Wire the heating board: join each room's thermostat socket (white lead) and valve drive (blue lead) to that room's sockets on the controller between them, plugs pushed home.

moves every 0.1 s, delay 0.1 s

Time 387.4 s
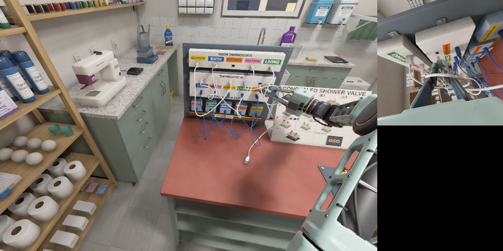C540 R591587422436501577500600499016e594543305

hold
R501500500
hold
hold
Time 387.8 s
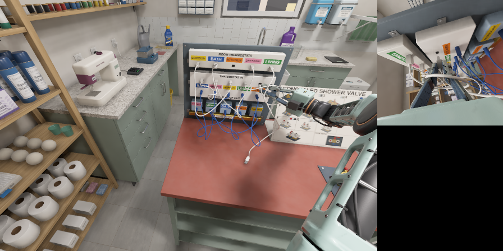C540 R592587422436501577501600499016e593543305

R502501503500502500500
R504501506499503501500
R503500506
R502500506
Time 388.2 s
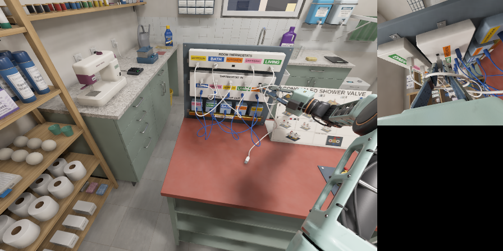C540 R593587424438501578500600498016e593543305

R501500508
R501500509
R501500506
hold
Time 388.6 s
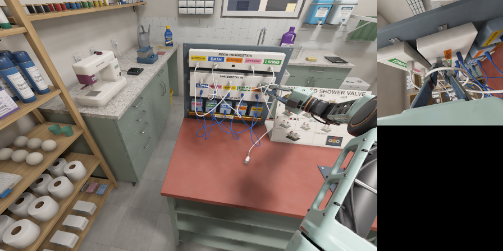C540 R593587427437501578500600498016e594545308

hold
hold
hold
hold
R501500509
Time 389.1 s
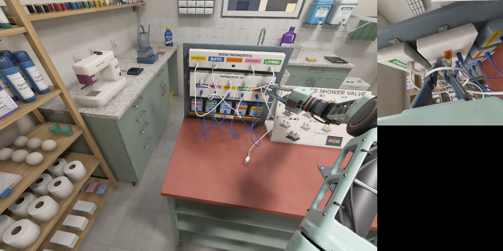C540 R593587427438501578500600499016e594545307

R502500514
R502500515
R501500515
hold
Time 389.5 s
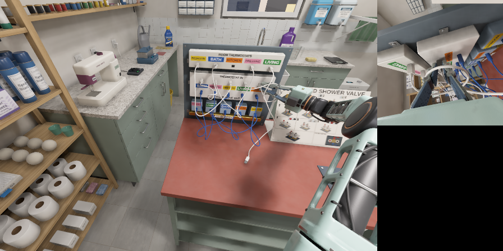C539 R594587429436501577500600498016e594549310

hold
hold
R500501510
R500500506
R499500501
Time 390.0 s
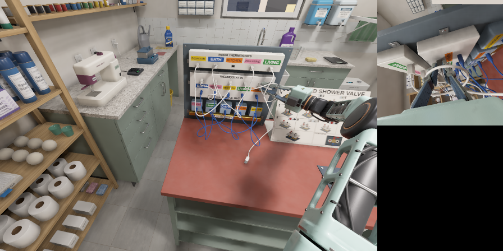C540 R594587429436501577500600498016e594548310

R499500500
hold
hold
R500500499
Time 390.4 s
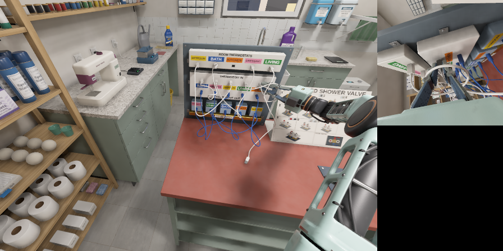C540 R594587428438501578500600498016e594546308

R500500498501500500500
R500500503
R501500509
R502500512500497500500
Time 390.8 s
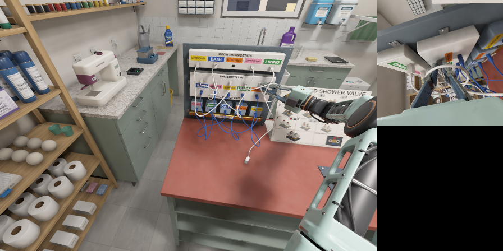C540 R594587429437501577500600499016e594548310

R503500513500495500500
R502501512501500500500
R501500512501506500500
R499500512500511500500
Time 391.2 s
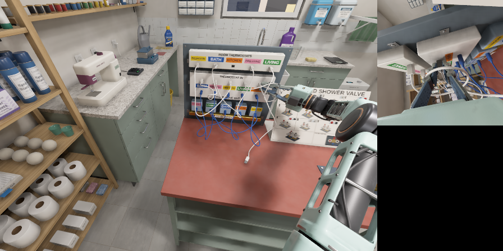C539 R594587430433501575500600499016e595552312

R497500511500513500500
R497500512500510500500
R498500511500504500500
R500500507500499500500
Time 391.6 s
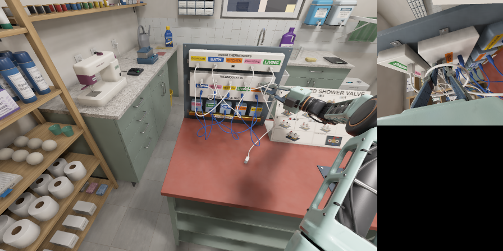C539 R593587430441501581500600499016e593545308

R501500501500497500500
R500500500500497500500
hold
hold
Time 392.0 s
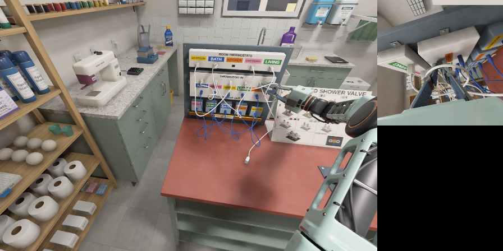C540 R594587429438501578500600499016e594547308

R499500500500499500510
R499500500500499500507
hold
hold
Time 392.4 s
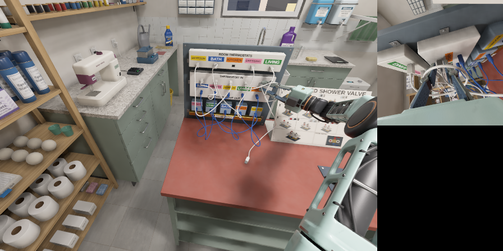C540 R594587429437501578500600499023e594547308

R501501499
R504500496500501500500
R508500493
R511499488
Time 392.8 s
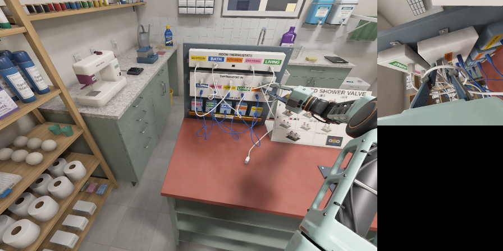C540 R595587427438501578500600499023e595546307

R514501483
R518505478
R520509475
R521512474
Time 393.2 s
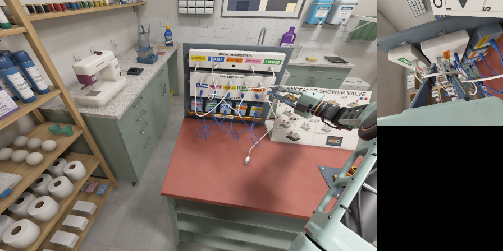C540 R604590416438501579500600499023e598545303

R520511475
R518509477
R516507480
R512504488
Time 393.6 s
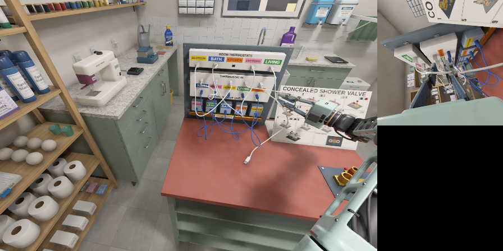C540 R609593408438501578501600499022e602546298

hold
R507501497500501500500
hold
hold
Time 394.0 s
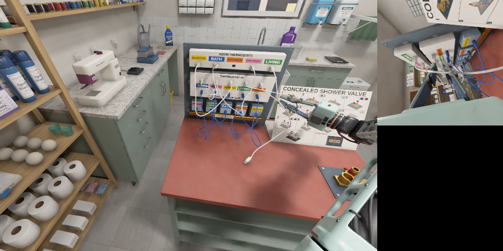C540 R610593408438502578501600499022e603546298

R507500497
R506501497498501499492
R502503499493501495500
R497506500487501490500
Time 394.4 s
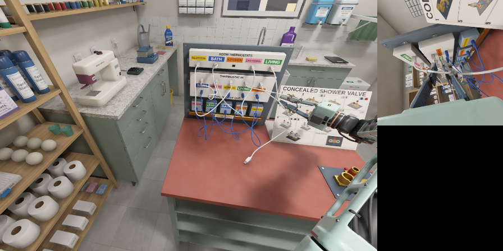C540 R610594408438508578505600494014e600544298

R490509502480500485500
R487510502476500481500
R488509500474500480500
R492507497473500479500
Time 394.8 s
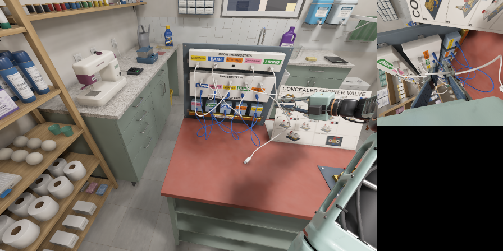C540 R605598408445548569530588462014e587532301

R495501496474500480500
R498494495477500482500
R500484493481500484500
R502475491485500488500
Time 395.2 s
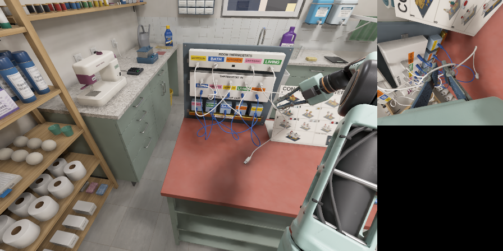C540 R604596405463581546550559437014e574528306

R503466490490500492500
R504462490494500495500
R504463490497500498500
R504468491
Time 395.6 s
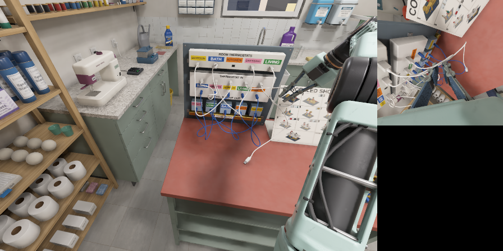C540 R606580401471588537555547431014e572528307

R503478494
R502486496
R500494499
hold
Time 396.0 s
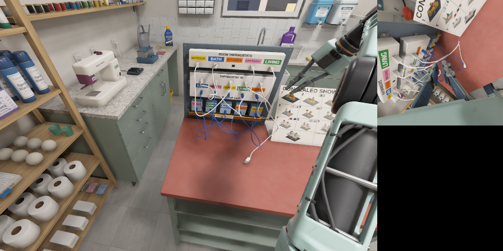C540 R607573399471588537555547431014e573528306

hold
hold
hold
hold
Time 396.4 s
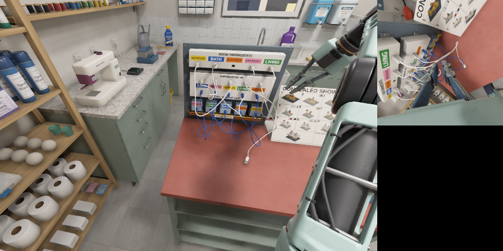C540 R607573399471588537555547431014e573528306

hold
hold
hold
hold
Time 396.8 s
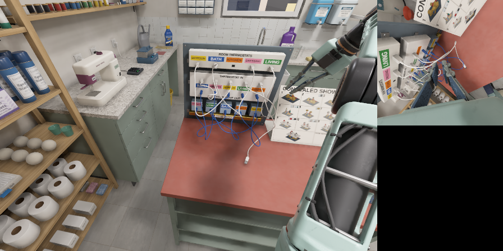C540 R607573399471588537555547431014e573528306

hold
hold
hold
hold
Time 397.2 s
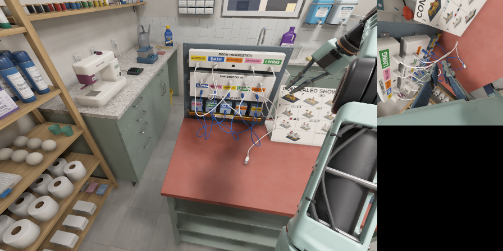C540 R607573399471588537555547431014e573528306

hold
hold
hold
hold
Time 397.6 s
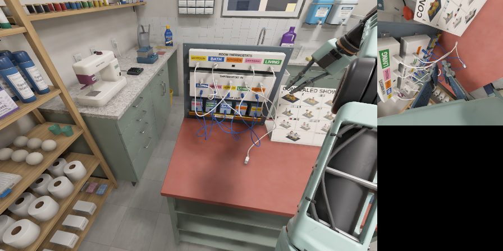C540 R607573399471588537555547431014e573528306

R498486495500500500509
R495474488500499499500
R488475473500494493500
R482487459499488487500e462462467
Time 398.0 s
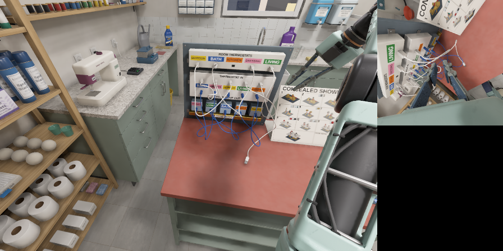C540 R604565393473589536559545433023e569522301

R477499455497483483500e457463462
R477509459496479480500
R479518467495475479500
R480522472493472480500
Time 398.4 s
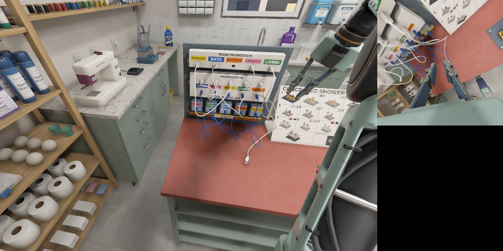C540 R594568376491596527587521455023e552509284

R482525477492471480500
R484526482492470481500
R485526486492468482500
R486527490492467483500
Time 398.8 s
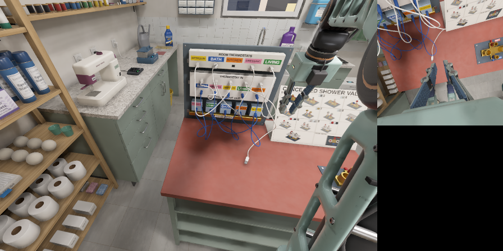C540 R587580367510598516600490499023e546505275

R487527493492466485500
R488527495491466486500
R489527497491465486500
R490527498491465487500
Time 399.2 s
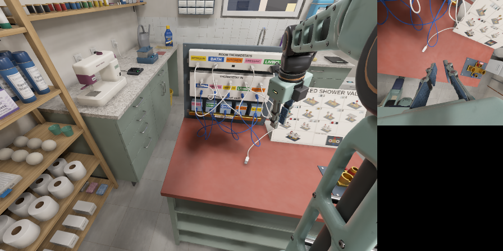C540 R581592365525596513581472552023e543504273

R491527499491464488500
R491527501491463489500
R491527502491464490500
R491527503492463490500
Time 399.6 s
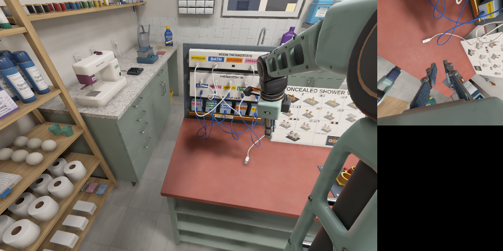C540 R577604365534593517535471589023e542504273

R491527503492463491500
R491528503492462492500
R492530505492462492500
R492531505492462493500
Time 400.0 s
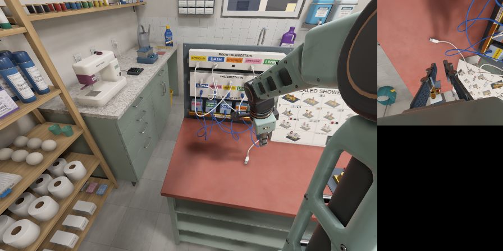C540 R573616367534590526477482596023e542505276

R493533505492462494500
R494533505493464494500
R496535505494466495500
R498534506495469497500
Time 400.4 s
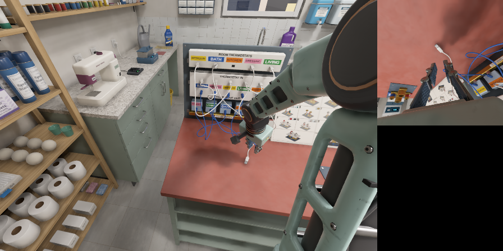C540 R570631369526591533428496570023e544507283

R501531505496476498500
R501526504498484499500
R500515502499492499500
hold
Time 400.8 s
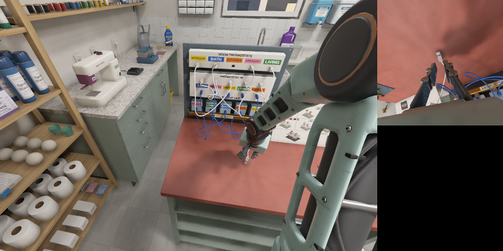C540 R570642371520592535412500548023e549511290

hold
hold
R501503501503500499497
R501506501505500497500
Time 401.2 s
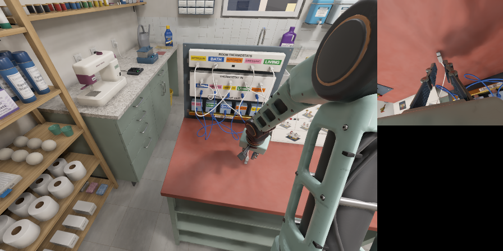C540 R570643371520591536412500548023e547511291

R499507500506501497500
R498506500506501497500
R498508498505500498500
R498505499505500497500
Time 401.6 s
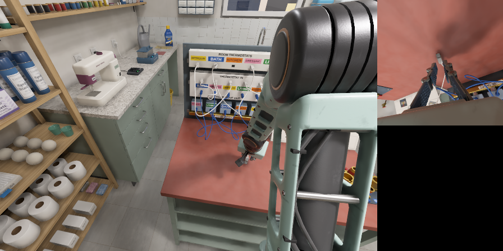C540 R570647370523587543413499549020e532513295

R499503500505501497500
R498502502505501497500
R501505503504500497500
R502511504
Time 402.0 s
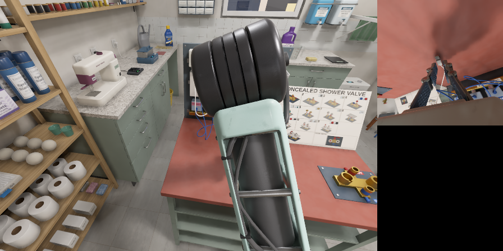C540 R569649371527583549413499549020e513520299

R503514504501500499500
R503514504
R501510502
R501505501
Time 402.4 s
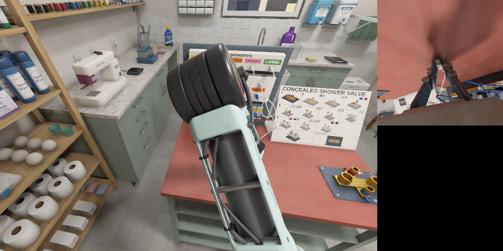C540 R570653372527582550413499549020e508526305

hold
hold
R500505501499500500490
R500505501499500500490
R501505501500500500490
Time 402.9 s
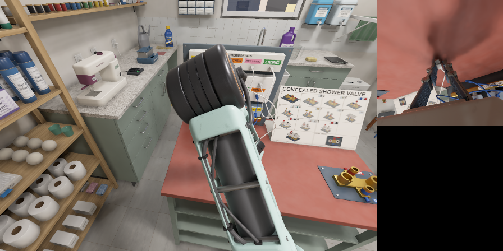C540 R570653372527582550413499549016e508526305

R501505500500500500484
hold
hold
hold
